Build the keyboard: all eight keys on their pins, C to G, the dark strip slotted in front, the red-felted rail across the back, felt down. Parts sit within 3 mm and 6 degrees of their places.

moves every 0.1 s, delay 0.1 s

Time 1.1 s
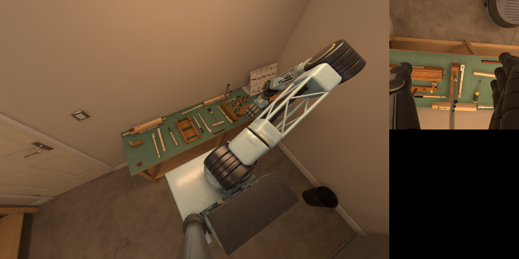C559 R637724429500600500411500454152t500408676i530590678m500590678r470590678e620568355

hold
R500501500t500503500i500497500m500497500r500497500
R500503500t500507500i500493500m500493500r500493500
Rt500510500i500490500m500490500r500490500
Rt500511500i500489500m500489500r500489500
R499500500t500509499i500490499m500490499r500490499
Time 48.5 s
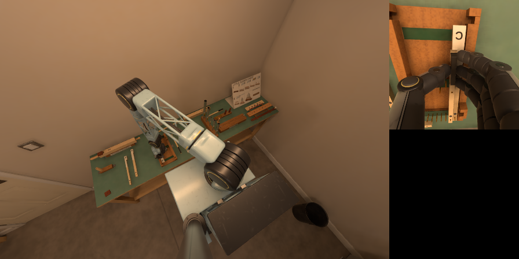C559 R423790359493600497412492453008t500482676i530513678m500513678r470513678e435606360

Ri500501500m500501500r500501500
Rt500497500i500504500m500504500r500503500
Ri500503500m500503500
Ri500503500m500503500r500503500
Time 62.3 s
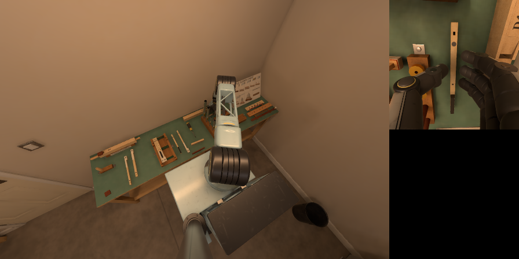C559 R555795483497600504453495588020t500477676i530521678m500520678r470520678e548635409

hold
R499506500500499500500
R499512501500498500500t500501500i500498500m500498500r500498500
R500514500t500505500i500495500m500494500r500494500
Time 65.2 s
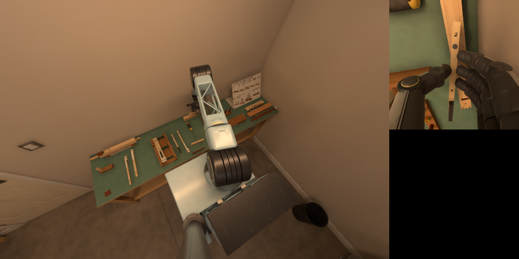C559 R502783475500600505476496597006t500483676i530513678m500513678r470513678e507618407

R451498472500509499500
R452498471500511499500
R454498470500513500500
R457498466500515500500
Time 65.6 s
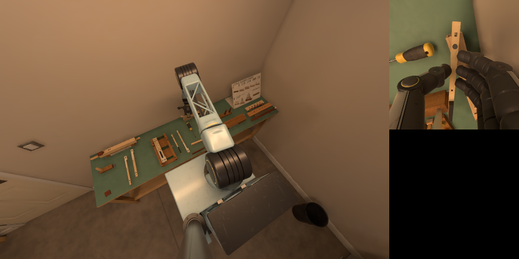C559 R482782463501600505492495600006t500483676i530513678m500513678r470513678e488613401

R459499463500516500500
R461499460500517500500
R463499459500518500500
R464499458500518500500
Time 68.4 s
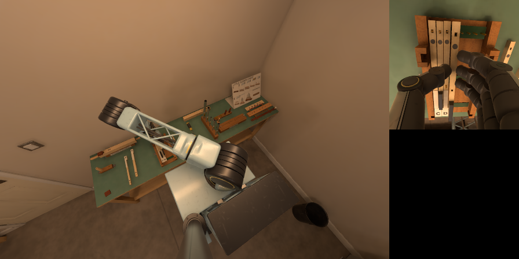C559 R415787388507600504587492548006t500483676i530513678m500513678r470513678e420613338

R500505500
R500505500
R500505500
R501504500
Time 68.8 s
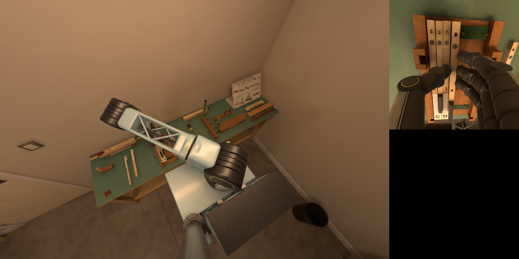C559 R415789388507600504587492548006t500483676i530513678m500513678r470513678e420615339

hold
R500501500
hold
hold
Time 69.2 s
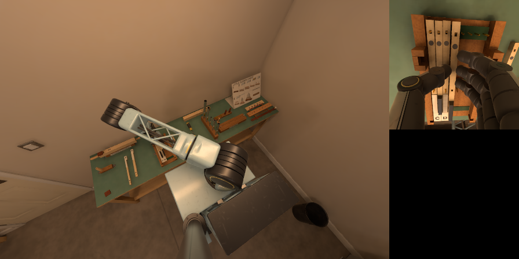C559 R415790388507600504587492548006t500483676i530513678m500513678r470513678e420615339

R500499500t500514494i500493497m500491497r500492497
Rt500505498i500497499m500497499r500497499
Rt500499500i500501500m500501500r500501500
R500499500
Ri500501500m500501500r500501500
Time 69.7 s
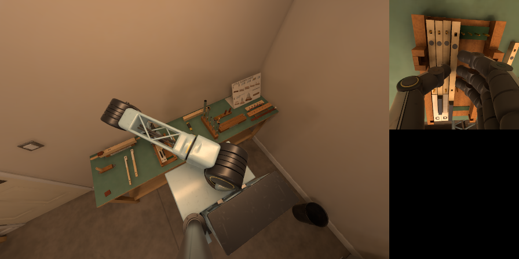C559 R415790388507600504587492548010t500481676i530515678m500514679r470514678e420615339

Rt500499500i500501500m500501500r500501500
Rt500497500i500503500m500503500r500503500
Rt500496500i500504500m500504500r500504500
Rt500497500i500504500m500505500r500505500
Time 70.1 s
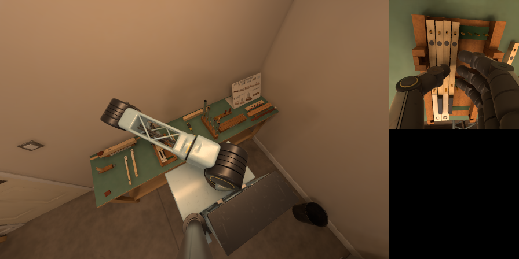C559 R415790388507600504587492548014t500479676i530517678m500517679r470516678e420615339

R501499500t500501500i500501500m500502500r500502500
R500493499500499500500t500498500i500503500m500504500r500504500
R499486498500496500500t500497500i500504500m500504500r500504500
R495484494499490500500
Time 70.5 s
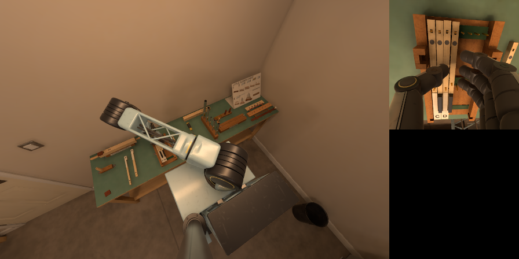C559 R415787387507600504586492550020t500477676i530520678m500521679r470521678e421612338

R491487489498485500500
R488491486498482500500
R487494484499481500500
R487495483499481500500
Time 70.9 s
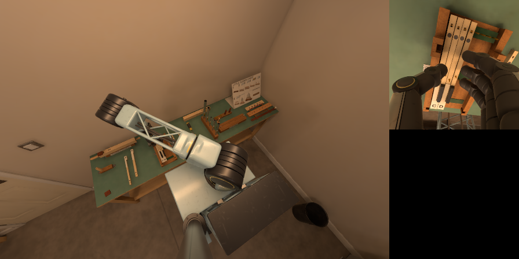C559 R410783382506600504571493570024t500475676i530523678m500523679r470523679e420607337

R486495483498481500500
R486496483498481500500
R486498482499482500500
R486498483499482500500
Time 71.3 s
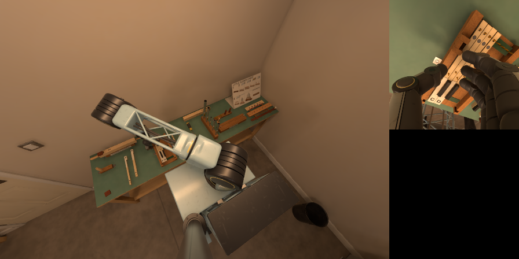C559 R404781374505600503548495588025t500475676i530523678m500523679r470523679e419604333

R486498483499481500500
R487498483498481501500
R487498483498481501500
R486498484499482500500
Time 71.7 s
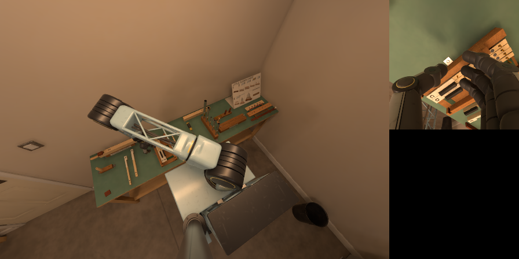C559 R398780367503600502521497598025t500475676i530523678m500523679r470523679e419603332

R486498483499482500500
R486499482499481501500
R487499483499481501500
R487499483499482500500
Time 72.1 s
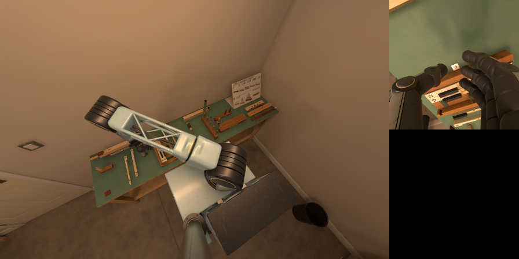C559 R392780359502600502493498600025t500475676i530523678m500523679r470523679e418602328

R486500483499482500500
R486500482499481501500
R486500483499481501500
R486500484499481501500
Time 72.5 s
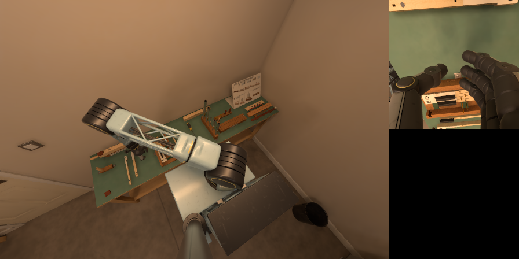C559 R386780352501600501465499594025t500475676i530523678m500523679r470523679e417602325

R486501483499481501500
R487501482500482501500
R487500483500482501500
R486500483499481501500
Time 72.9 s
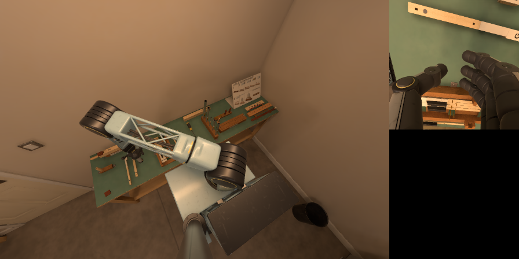C559 R380780345500600501441499580025t500475676i530523678m500523679r470523679e415603323

R486501483499481500500
R487502483500482500500
R487502482500482501500
R486501483500481501500
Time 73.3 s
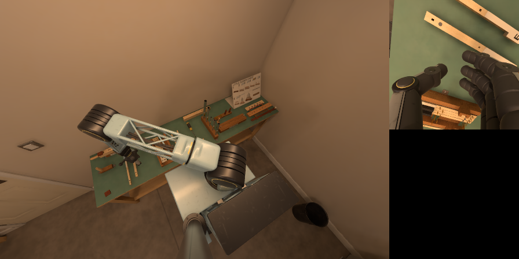C559 R374781337499600500420499561025t500475676i530523678m500523679r470523679e414604320

R486502484499481501500
R487503483499481501500
R487503483500481501500
R486502483500482501500
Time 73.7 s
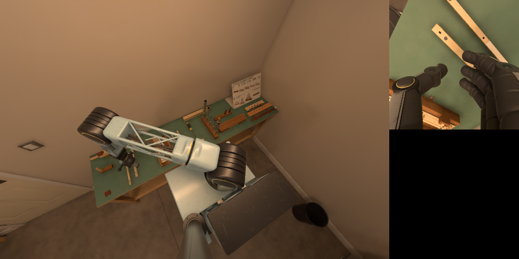C559 R368782330498600500406499535025t500475676i530523678m500523679r470523679e413607317

R486503483500482501500
R486504484500481502500
R487505483500481501500
R488505483500482501500
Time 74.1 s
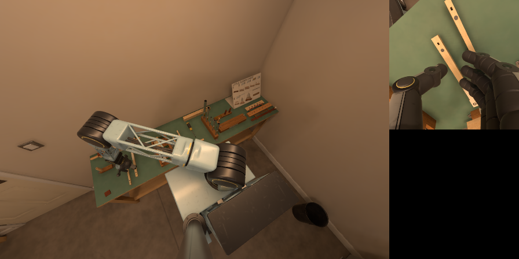C559 R362784323497600499400498507025t500475676i530523678m500523679r470523679e412610315

R487505483500482501500
R487507484500481502500
R488509485500481502500
R490512487500481501500
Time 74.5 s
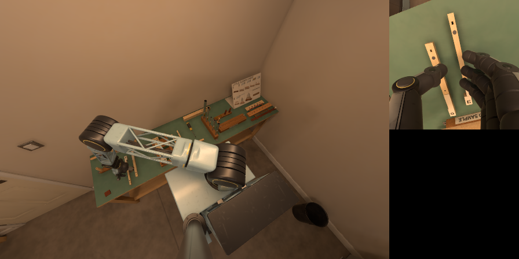C559 R356787315496600498402496479025t500475676i530523678m500523679r470523679e412615314

R491514489501482501500
R494516493500488501500
R498516497500494501500
R500510501
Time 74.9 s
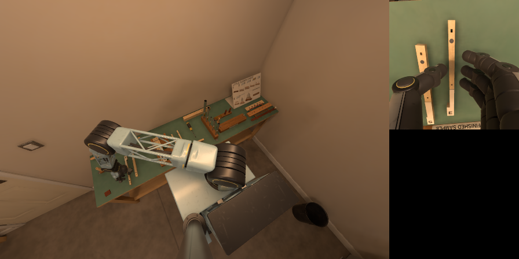C559 R353794312496600498408495461025t500475676i530523678m500523679r470523679e411622314

hold
hold
hold
R502502499500499500500
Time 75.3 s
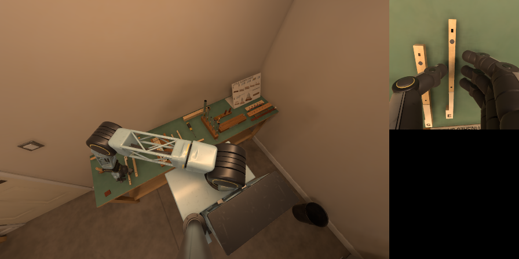C559 R353795312495600498408495461025t500475676i530523678m500523679r470523679e411623313

R503504497500498500500
R502508497
R501510499t500502500i500498500m500497500r500497500
R501511500t500505500i500494500m500493500r500494500
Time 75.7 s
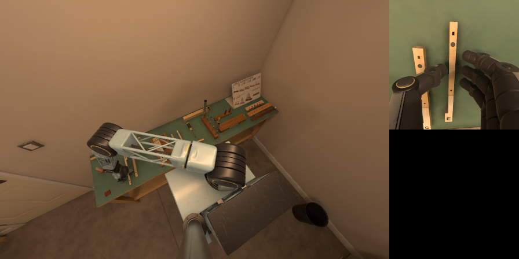C559 R354798312496600498409495459024t500475676i530523678m500523679r470522679e411626313

R500508500
R500504500t500505500i500494500m500493500r500494500
Rt500505500i500494500m500493500r500494500
Rt500505500i500494500m500493500r500494500
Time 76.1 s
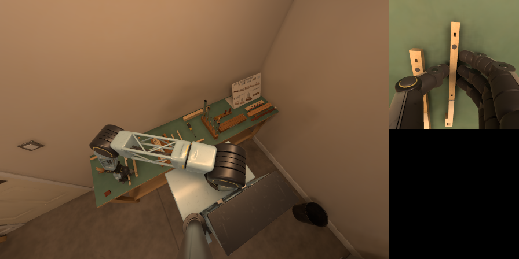C559 R354800311496600498409495459011t500480676i530516678m500515679r470516679e411628313

Rt500501500i500494500m500498499r500494499
Rt500504498i500498499m500496498r500497499
Rt500512495i500495497m500493496r500495497
Rt500519492i500492496m500490496r500492496
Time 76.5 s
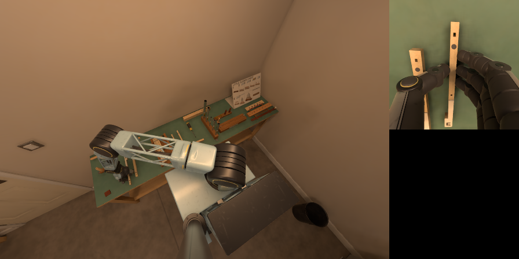C559 R354800311496600498409495459009t500481676i530513678m500513678r470513679e411628313

Rt500521491i500491496m500489496r500490496
hold
hold
R501492500500501500500i500491496r500490496
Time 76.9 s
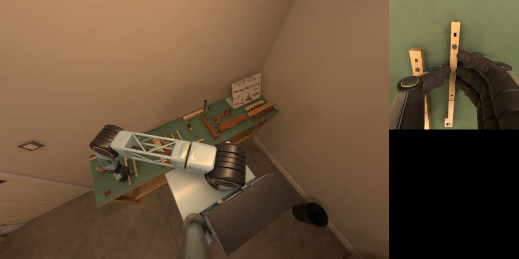C559 R354800311496600498409495459007t500482676i530513678m500513678r470513678e411628313

R501483501500503500500
R502478503500509500500
R505478506499516499500
R508480509499519499500
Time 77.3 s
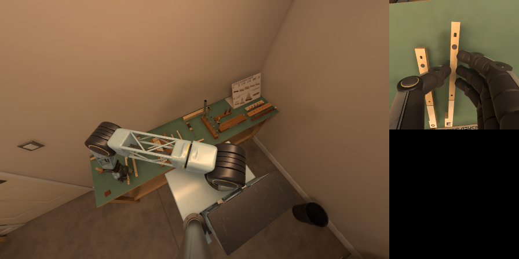C559 R355792313495600498404495472007t500482676i530513678m500513678r470513678e411620313

R510482512500519499500
R512484514500518498500
R513486515499519498500
R513489517500519499500
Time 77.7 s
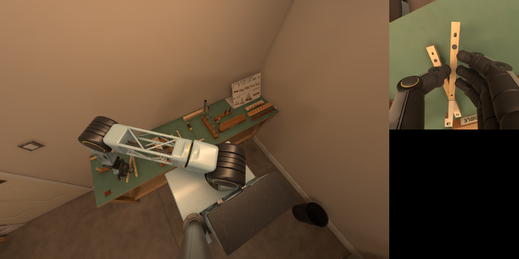C559 R360785319497600498400497500007t500482676i530513678m500513678r470513678e412611314

R514490518500519499500
R514491516500519499500
R514492517500518499500
R515493518500518499500
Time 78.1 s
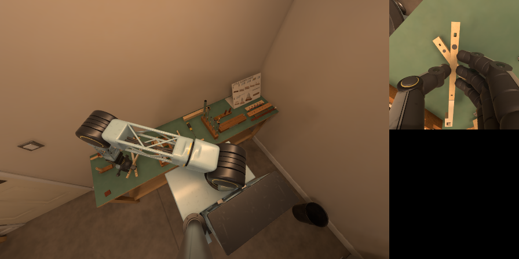C559 R366781326497600499404498528007t500482676i530513678m500513678r470513678e413606316

R515493518500519498500
R515494518500519498500
R515494518500519499500
R515495518501519499500
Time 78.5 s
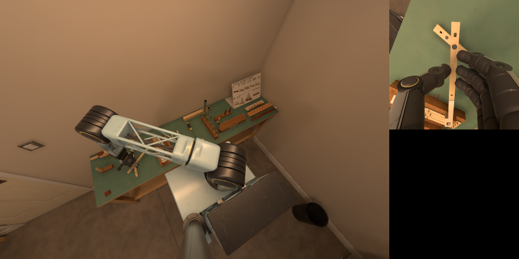C559 R373779334499600500416499554007t500482676i530513678m500513678r470513678e415602319

R515495518501518499500
R515496518500518499500
R515497519500519499500
R516497519501519499500
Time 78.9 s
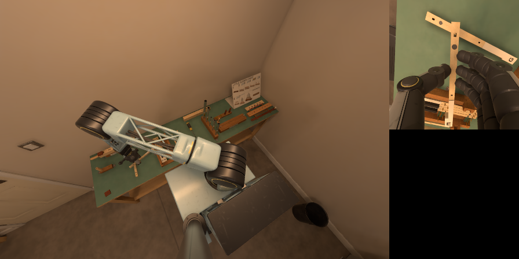C559 R379777342500600500435500576007t500482676i530513678m500513678r470513678e416600322

R516496518501519499500
R515496518501519499500
R515498519501518499500
R515499519501518500500
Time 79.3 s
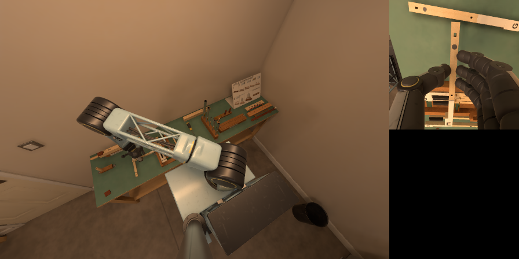C559 R386776350501600501458499591007t500482676i530513678m500513678r470513678e417598324

R515498518501519500500
R515498518501519499500
R516499518500519499500
R516499519501519500500
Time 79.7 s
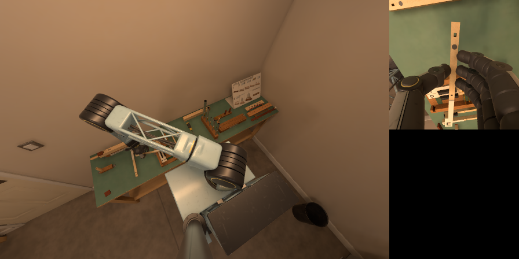C559 R392775358502600502486499599007t500482676i530513678m500513678r470513678e419597328

R516499519501518500500
R515499518501518499500
R515500518501519499500
R515501518501519500500
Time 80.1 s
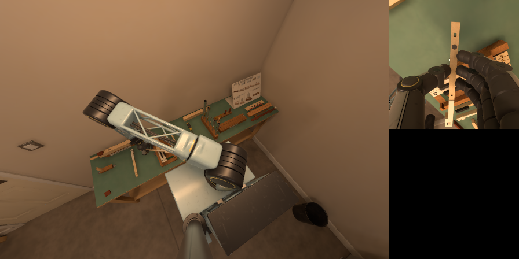C559 R399775366503600503514497599007t500482676i530513678m500513678r470513678e420597331

R516501519501519500500e502502506
R516500520501519499500
R515501518501518499500
R515501518502518500500
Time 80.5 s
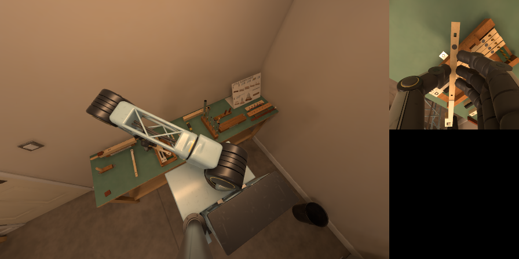C559 R405776374505600503542496591007t500482676i530513678m500513678r470513678e421599334

R516502519502519500500
R515502518501519500500
R515503518501519500500
R515504518502519500500
